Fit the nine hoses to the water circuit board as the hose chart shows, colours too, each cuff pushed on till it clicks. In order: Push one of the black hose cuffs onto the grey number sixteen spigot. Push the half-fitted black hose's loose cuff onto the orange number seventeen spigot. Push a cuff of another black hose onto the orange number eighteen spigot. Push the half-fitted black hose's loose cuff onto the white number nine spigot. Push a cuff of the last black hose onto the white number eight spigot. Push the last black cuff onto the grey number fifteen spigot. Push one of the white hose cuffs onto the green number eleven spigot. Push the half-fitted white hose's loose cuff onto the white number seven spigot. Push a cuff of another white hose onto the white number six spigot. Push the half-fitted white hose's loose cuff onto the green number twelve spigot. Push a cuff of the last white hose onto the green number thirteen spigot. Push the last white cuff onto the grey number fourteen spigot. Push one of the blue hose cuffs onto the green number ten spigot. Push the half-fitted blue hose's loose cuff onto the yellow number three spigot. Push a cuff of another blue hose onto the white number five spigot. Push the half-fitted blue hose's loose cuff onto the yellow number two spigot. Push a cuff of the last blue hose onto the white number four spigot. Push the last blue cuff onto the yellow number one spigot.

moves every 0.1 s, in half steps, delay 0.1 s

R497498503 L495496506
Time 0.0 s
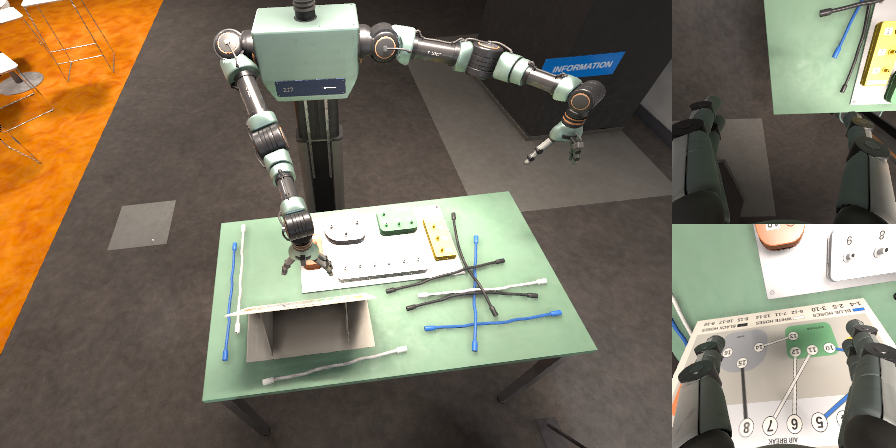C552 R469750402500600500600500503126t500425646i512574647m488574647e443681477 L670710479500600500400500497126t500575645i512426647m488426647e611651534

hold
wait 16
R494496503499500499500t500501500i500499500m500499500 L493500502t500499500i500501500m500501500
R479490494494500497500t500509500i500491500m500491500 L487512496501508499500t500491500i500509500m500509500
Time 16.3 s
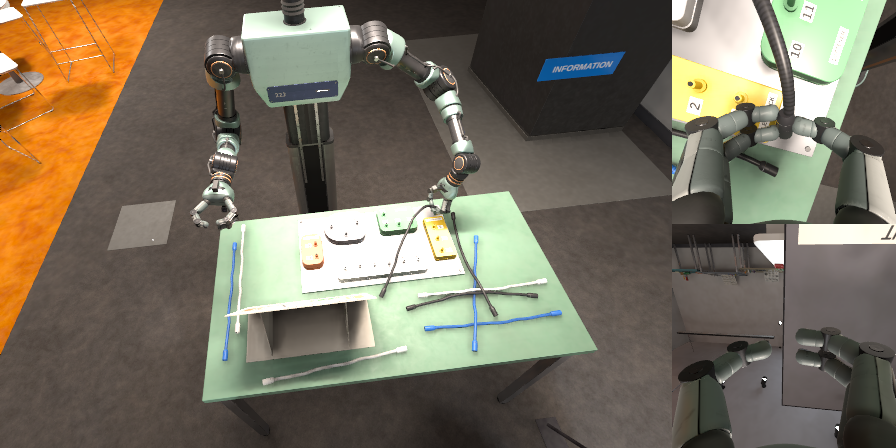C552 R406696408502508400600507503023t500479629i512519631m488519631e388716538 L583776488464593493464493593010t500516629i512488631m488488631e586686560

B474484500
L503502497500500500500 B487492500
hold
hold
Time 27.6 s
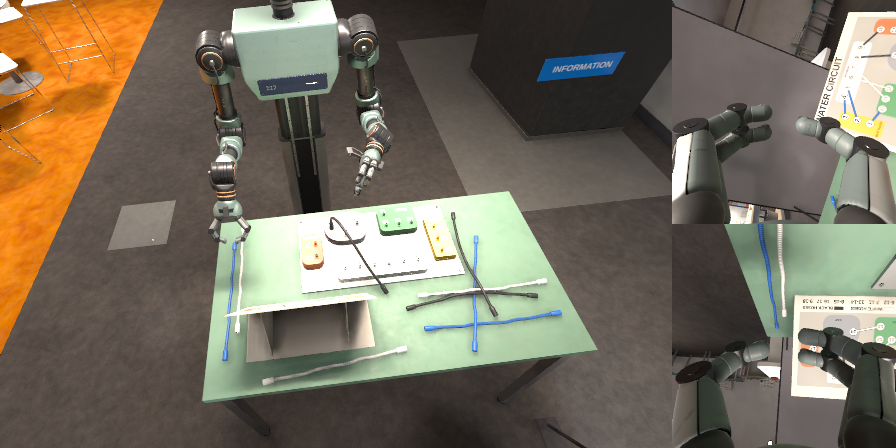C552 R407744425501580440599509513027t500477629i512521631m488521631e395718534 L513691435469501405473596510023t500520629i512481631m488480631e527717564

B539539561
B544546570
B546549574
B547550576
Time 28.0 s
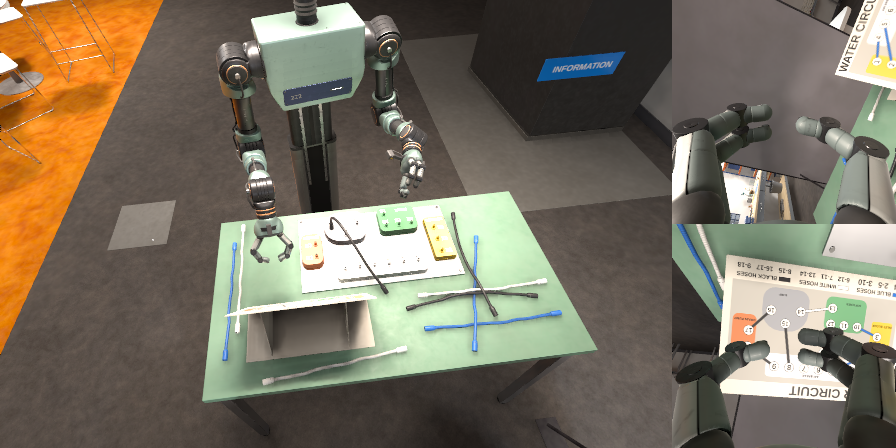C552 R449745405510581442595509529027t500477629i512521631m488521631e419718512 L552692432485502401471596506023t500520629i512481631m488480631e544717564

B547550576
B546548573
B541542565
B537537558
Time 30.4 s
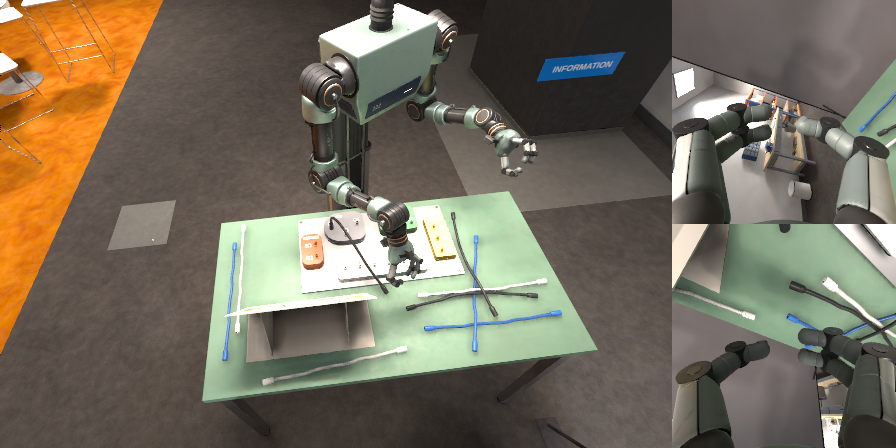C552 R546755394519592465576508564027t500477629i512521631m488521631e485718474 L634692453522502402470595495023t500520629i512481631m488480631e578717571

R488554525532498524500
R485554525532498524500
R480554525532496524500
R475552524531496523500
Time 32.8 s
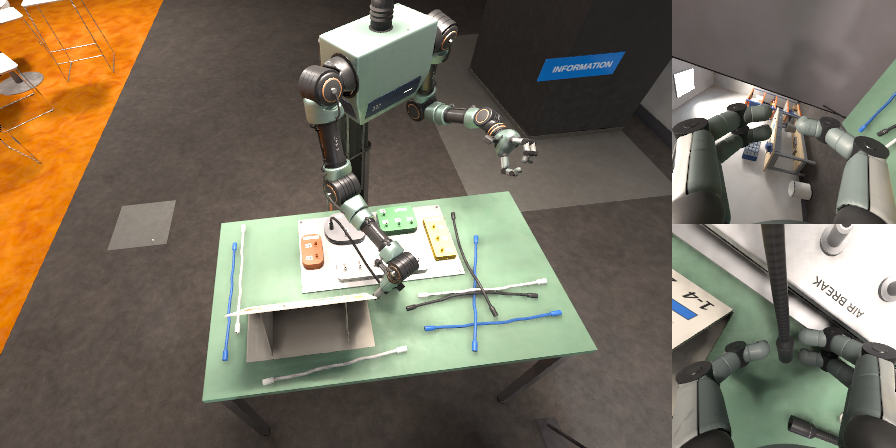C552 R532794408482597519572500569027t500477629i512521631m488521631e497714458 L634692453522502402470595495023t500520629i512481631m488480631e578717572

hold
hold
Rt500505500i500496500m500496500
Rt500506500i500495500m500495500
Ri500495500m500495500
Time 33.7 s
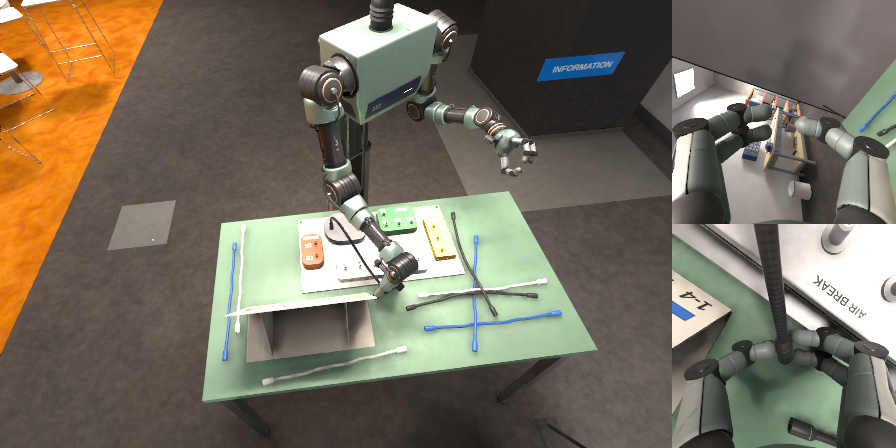C552 R532795408482597519572500569014t500483630i512515631m488515631e497714458 L634692453522502402470595495023t500520629i512481631m488480631e578717572

Rt500504497i500496497m500496497
Rt500511493i500492495m500491495
Rt500516490i500490493m500488494
R499496501t500514492
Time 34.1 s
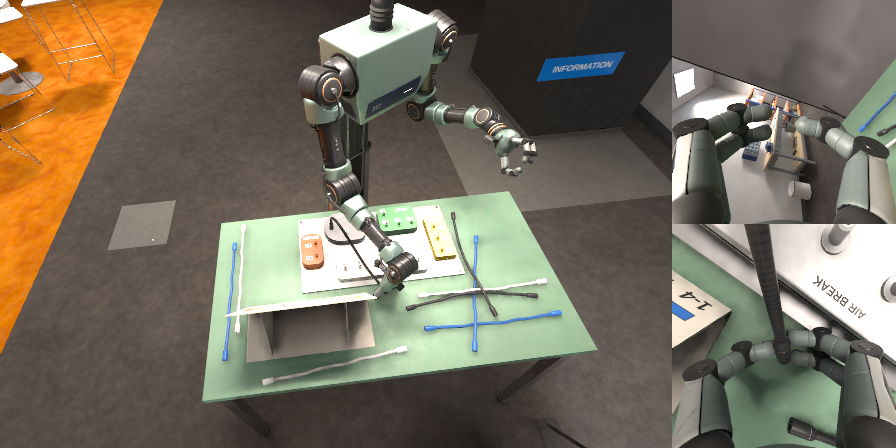C552 R532795408482597519572500569012t500484629i512512630m488513630e497714458 L634692453522502402470595495023t500520629i512481631m488480631e578717572

R500488500t500514493i500488494m500487494
R500480500
R501466499t500513493i500487493m500487493
R501456499
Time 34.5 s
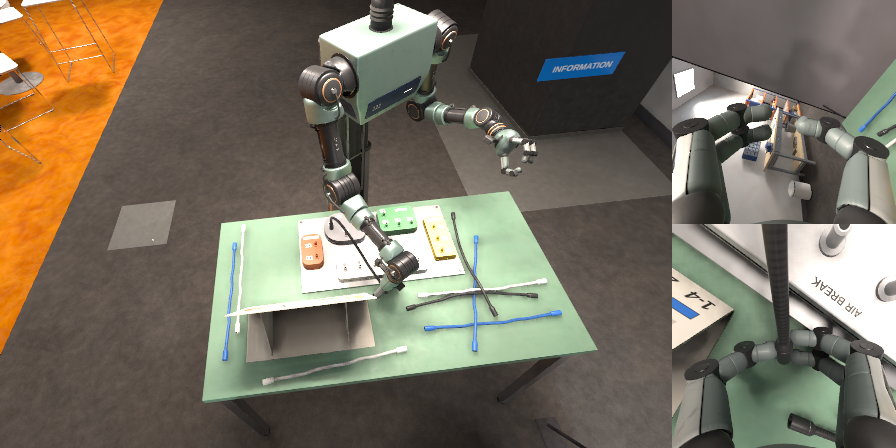C552 R532793408482597519572500569010t500486628i512513631m488513631e497714458 L634692453522502402470595495023t500520629i512481631m488480631e578717572

R501454499
R501460499
R500476500
R500490500
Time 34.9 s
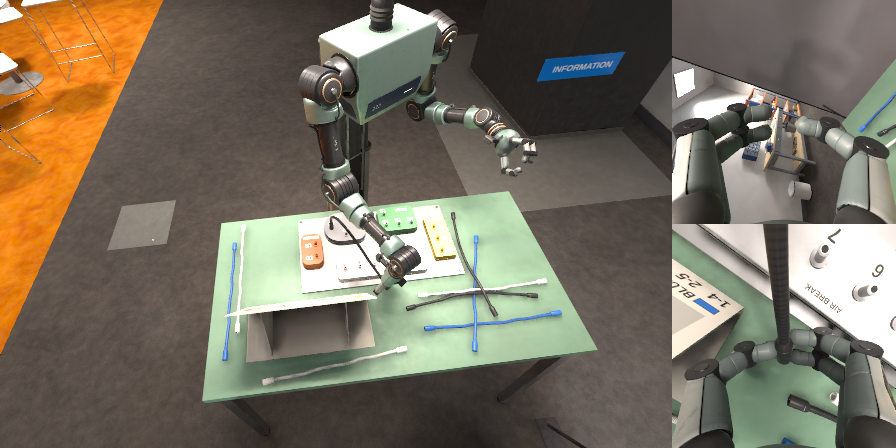C552 R533785407482597518572500570010t500486628i512513631m488513631e496715459 L634692453522502402470595495023t500520629i512481631m488480631e578717572

hold
hold
R495492517506508500500
R491484533510514498500
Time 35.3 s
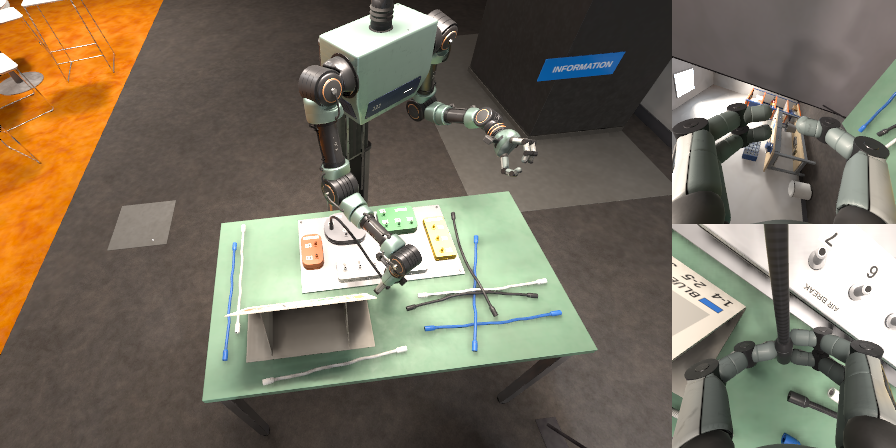C552 R533783407482597519572500569010t500486628i512513631m488513631e496715459 L634692453522502402470595495023t500520629i512481631m488480631e578717572

R483480542514520497500
R476480543517524496500
R465482541520528496500
R455484540520530496500
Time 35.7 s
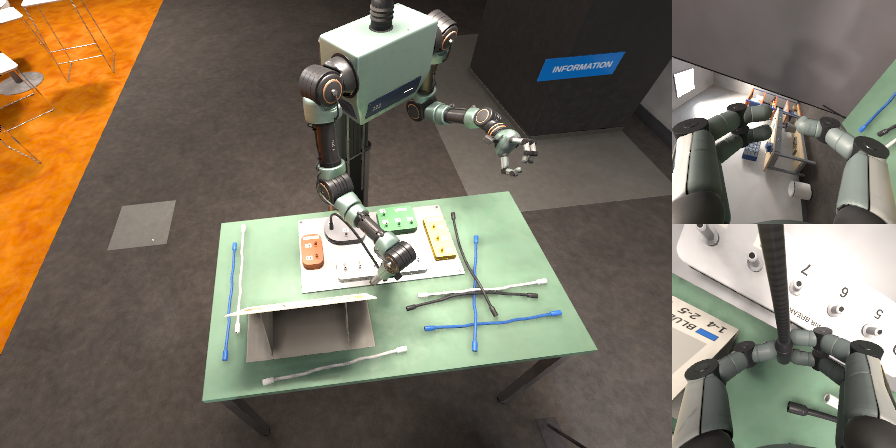C552 R530780414487595529580493559010t500486628i512513631m488513631e490716460 L634692453522501402470595495023t500520629i512481631m488480631e578717572

R445484536521530495500
R441486535524530495500
R435486532525530496500t500512494i500487492m500486492
R435486532525530499500
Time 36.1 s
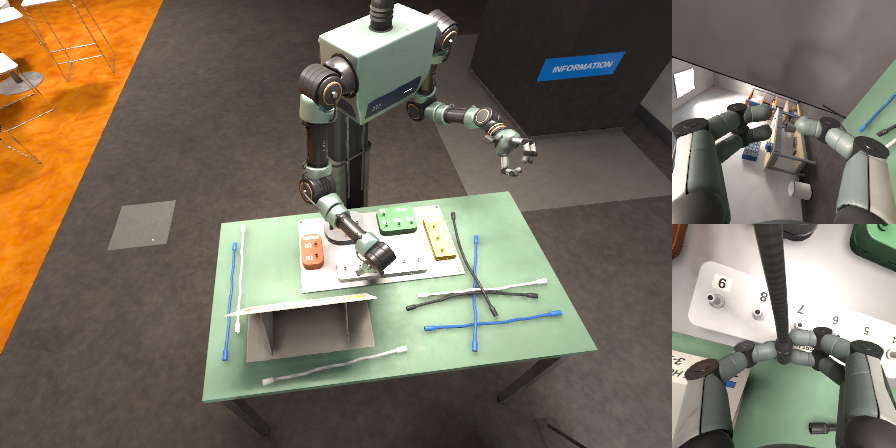C552 R520777422497590544590484540010t500486628i512513631m488513631e475715460 L634692453522502402470595495023t500520629i512481631m488480631e578717572

R436486531525528499500
R436488531525528499500
R438488532525528499500
R439486534527528500500
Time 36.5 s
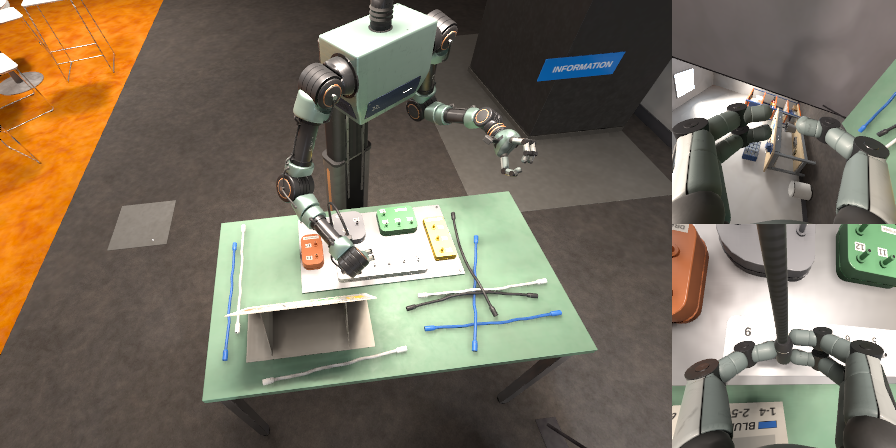C552 R508775429508581559596478517010t500486628i512512631m488513631e458710458 L634692453522502402470595495023t500520629i512481631m488480631e578717572

R442488533527528500500
R442488536526528502500
R445490536524528503500
R445490536526528505500
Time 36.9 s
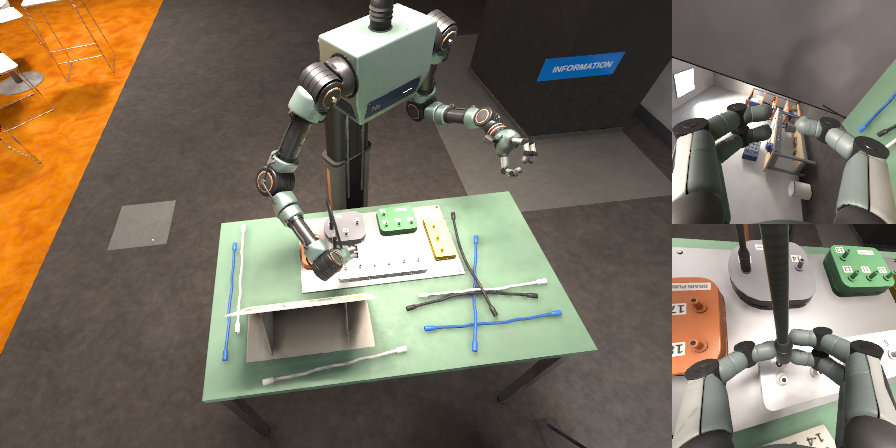C552 R496772436521569570597477493010t500486628i512512631m488513631e444703458 L634692453522502402470595495023t500520629i512481631m488480631e578717572

R445492539526528505500
R445492542524528503500
R444492543524528503500
R442490542523528505500
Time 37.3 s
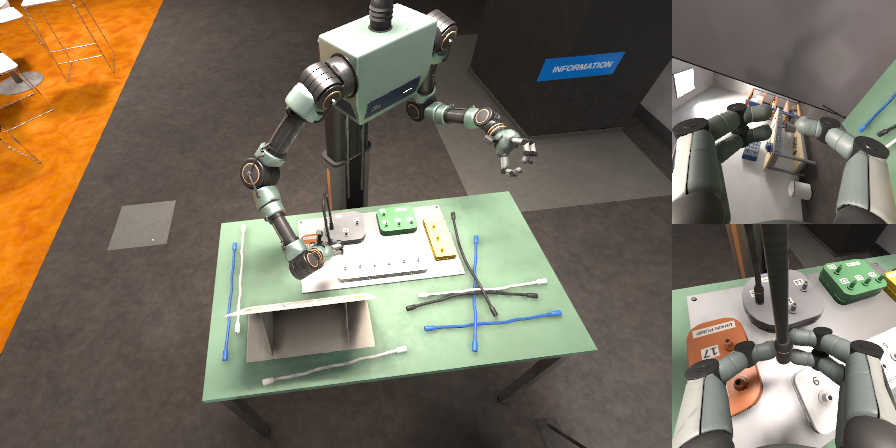C552 R485770444533557575594484471010t500486628i512512631m488513631e433695459 L634692452522502402470595495023t500520629i512481631m488480631e578717571

R449488537521526506500
R455488534520522505500
R467490527514518502500
R475492518510514504500
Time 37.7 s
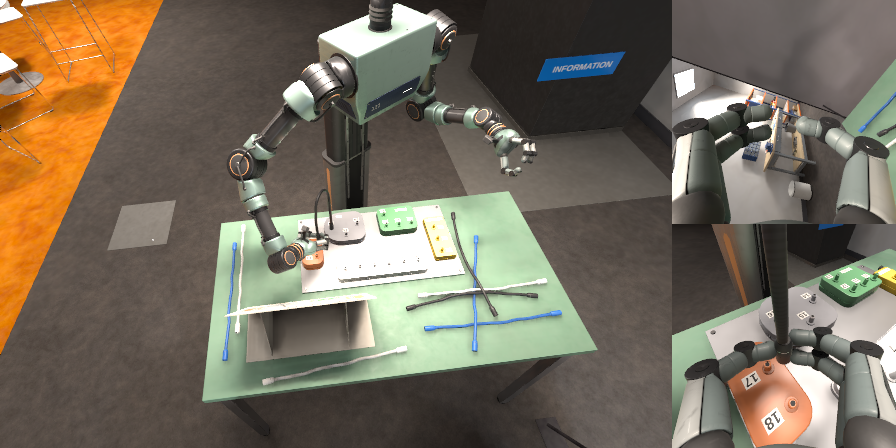C552 R475768451546546576587493452010t500486628i512512631m488513631e425688461 L634692453522502402470595495023t500520629i512481631m488480631e578717571

R488494510
hold
hold
hold
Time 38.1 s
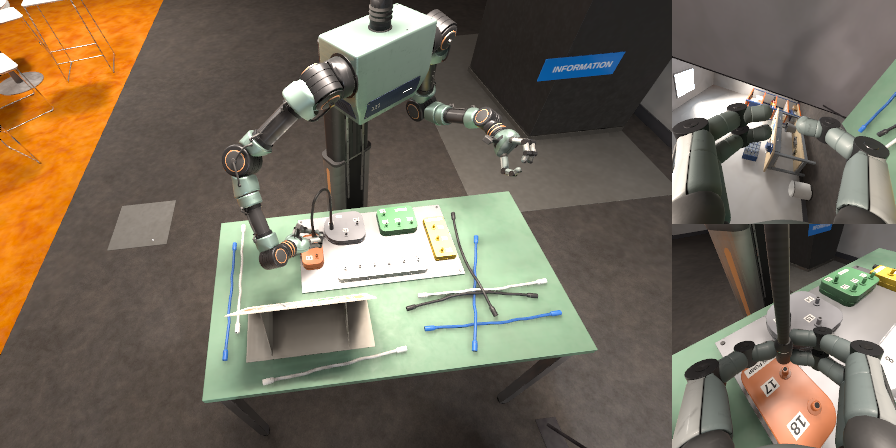C552 R471767453550544575584496446010t500486628i512512631m488513631e423685462 L634692453522502402470595495023t500520629i512481631m488480631e578717571

Rt500512495i500486491m500486491
hold
R502498504
hold
hold
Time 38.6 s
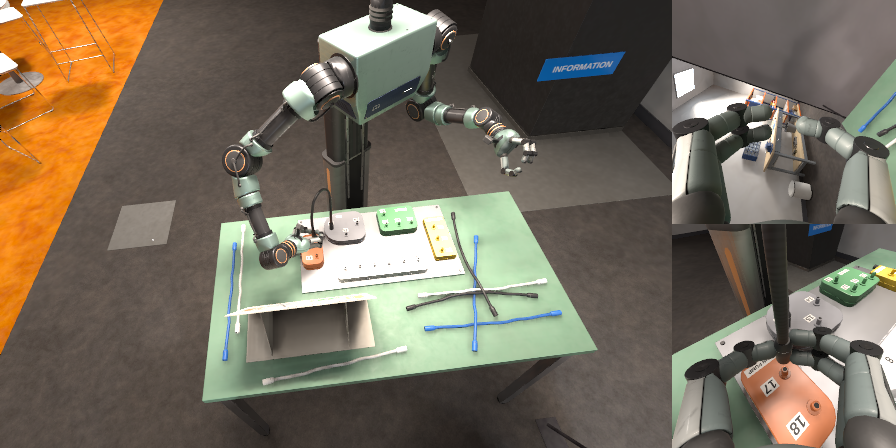C552 R472767453549544575584496447010t500485629i512512630m488512631e423685462 L634692453522502402470595495023t500520629i512481631m488480631e578717571

hold
R502516504
R503530503
R504534501499502501500
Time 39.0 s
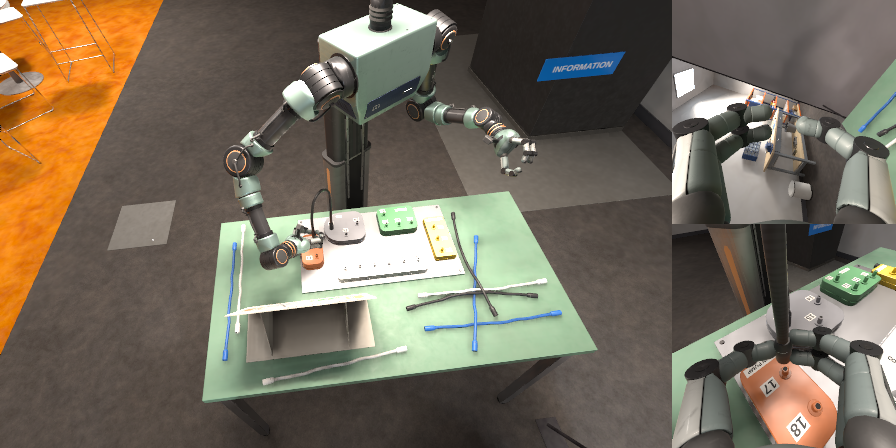C552 R472769454550544575584496446010t500485629i512512630m488512631e424686463 L634692453522502402470595495023t500520629i512481631m488480631e578717571

R501528501
R500524503
R500518503
R500514503
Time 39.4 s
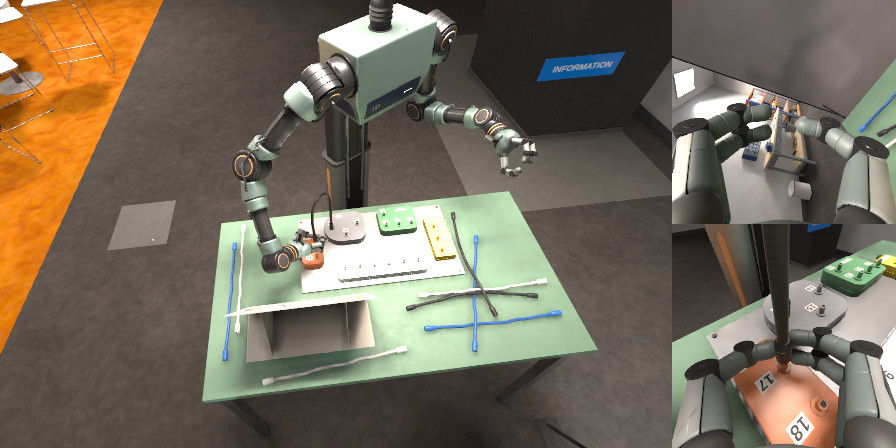C552 R472775454550544575584497446010t500485629i512512630m488512631e428692464 L634692453522502402470595495023t500520629i512481631m488480631e578717571

R501512501
R501514501
R500516503
R500520503
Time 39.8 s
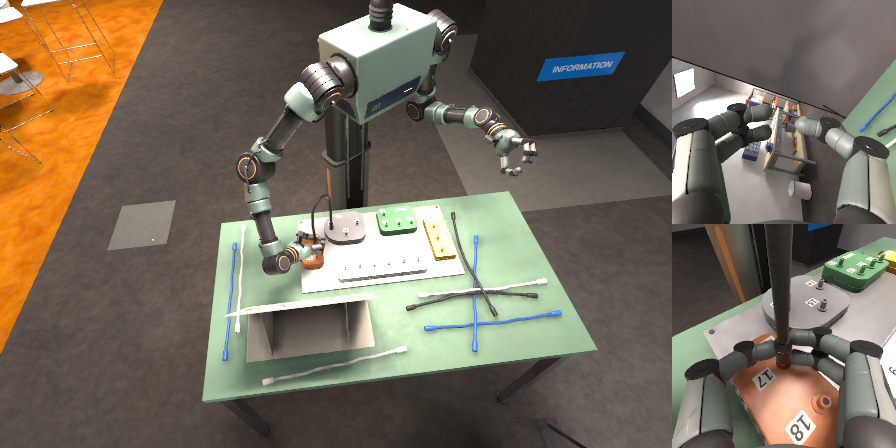C552 R472778453550544575584497446010t500485629i512512630m488512630e431695464 L634692453522502402470595495023t500520629i512481631m488480631e578717571

R500522503
R500524503
R502524504
R500520503499500501500t500514492i500488494m500488494
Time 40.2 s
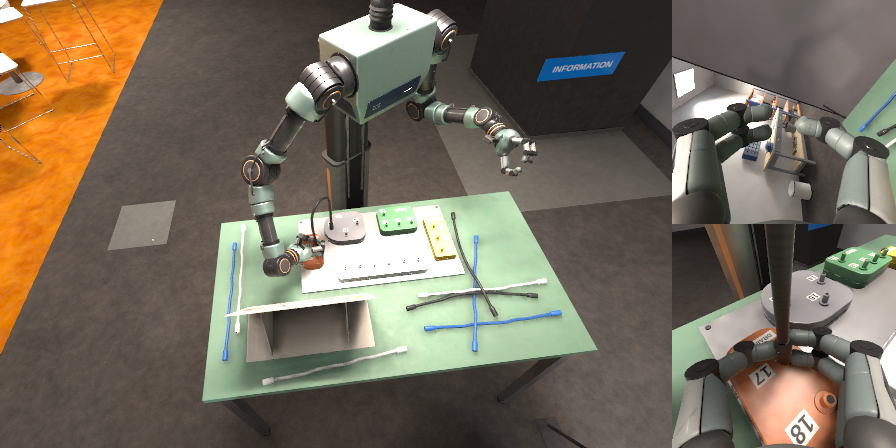C552 R472781453550544575584497446010t500485628i512512630m488512630e434697464 L634692453522501402470595495023t500520629i512481631m488480631e578717571

R500518503
R499510501
R499504501
R500498503
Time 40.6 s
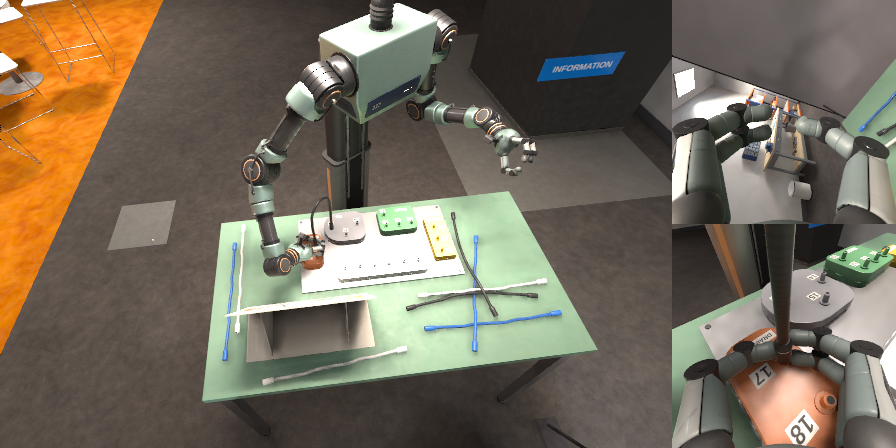C552 R472781453549545574584497446010t500485628i512512630m488512630e434697464 L634692453522501402470595495023t500520629i512481631m488480631e578717571

R500496503
R500496503
hold
hold
Rt500507497i500493497m500493497 L509520514507502498500t500502500i500498500m500498500
